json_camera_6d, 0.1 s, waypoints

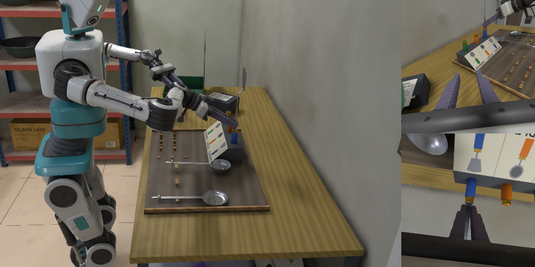R 130 -38 1492, 85 45 29, -7 -45 89, 11. L -90 -205 1812, 67 66 -33, -65 32 -69, 39. Base. Camera 794, 2 -89 -45
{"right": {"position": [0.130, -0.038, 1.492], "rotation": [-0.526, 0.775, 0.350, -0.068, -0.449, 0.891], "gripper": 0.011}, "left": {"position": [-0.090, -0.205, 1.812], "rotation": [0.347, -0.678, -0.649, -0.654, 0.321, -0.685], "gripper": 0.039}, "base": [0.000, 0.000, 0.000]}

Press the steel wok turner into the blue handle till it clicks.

{"right": {"position": [0.130, -0.041, 1.490], "rotation": [-0.531, 0.772, 0.348, -0.071, -0.450, 0.890], "gripper": 0.000}, "left": {"position": [-0.090, -0.205, 1.812], "rotation": [0.336, -0.676, -0.656, -0.657, 0.330, -0.678], "gripper": 0.039}, "base": [0.000, 0.000, -0.001]}
